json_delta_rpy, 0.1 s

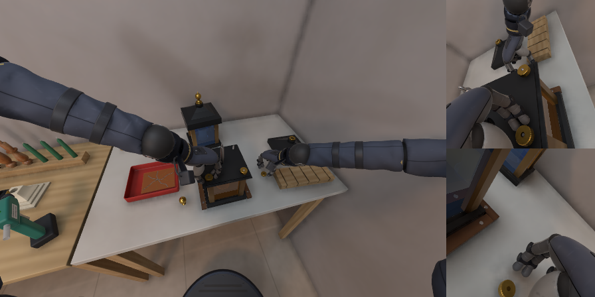R 548 -188 40, 0 0 -100, 89 45 0, 37, tips 15 21 124, 24 73 126, 6 73 125, -10 40 66, -22 39 60. L 414 49 179, 0 1 -100, -57 82 1, 31, tips 15 -24 124, 24 -70 126, 6 -70 126, -10 -41 66, -21 -39 60. Base. Head 0 45. Camera 132 1 589, 71 0 -71, 0 -100 0

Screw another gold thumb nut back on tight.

{"right": {"grip": 0.39}, "left": {"rotation": {"roll": 0.0, "pitch": -0.2, "yaw": 9.4}, "grip": 0.33}}
